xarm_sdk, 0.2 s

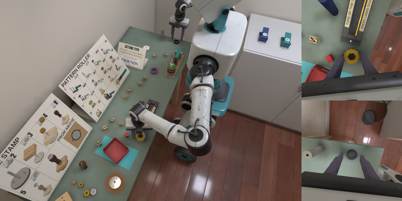R 328 -341 857, -1 0 -100, -100 -2 1, 60. L 252 469 835, 0 0 -100, -91 -42 0, 55. Base. Camera 25 859 1859, 22 -51 -83, -92 -40 0
right.set_servo_cartesian([328.2, -340.8, 856.8, 179.6, -0.1, -89.1])
right.set_gripper_position(397)
left.set_servo_cartesian([252.1, 469.1, 834.9, 179.8, 0.0, -65.4])
left.set_gripper_position(364)
base.move(0.0, 0.0, 0.0)

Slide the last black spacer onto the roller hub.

right.set_servo_cartesian([328.0, -340.8, 838.6, 180.0, 0.0, -89.1])
left.set_servo_cartesian([252.2, 469.0, 834.8, 179.9, 0.1, -65.4])
left.set_gripper_position(298)
